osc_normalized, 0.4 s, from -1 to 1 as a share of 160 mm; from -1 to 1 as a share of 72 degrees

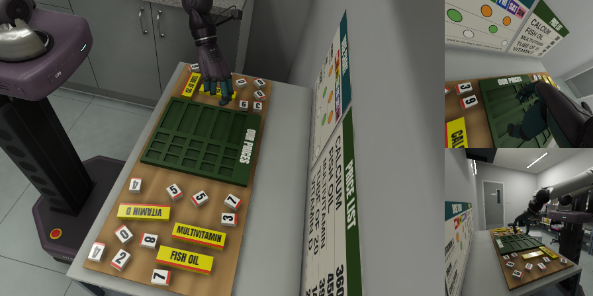R 530 104 118, -1 0 -100, 64 -77 -1, 56, tips 15 11 124, 24 82 125, 6 82 125, -10 40 66, -22 39 59. Base. Camera 642 -515 682, -8 61 -79, 97 22 7

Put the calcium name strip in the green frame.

[-0.097, 0.464, -0.201, 0.003, -0.004, -0.370, -0.17, 0.000, 0.000, 0.000, 0.000, 0.000, 0.000, 0.000, 0.000, 0.000, 0.000, 0.000, 0.000, 0.000, 0.000, 0.000, 0.000, 0.000, 0.000]
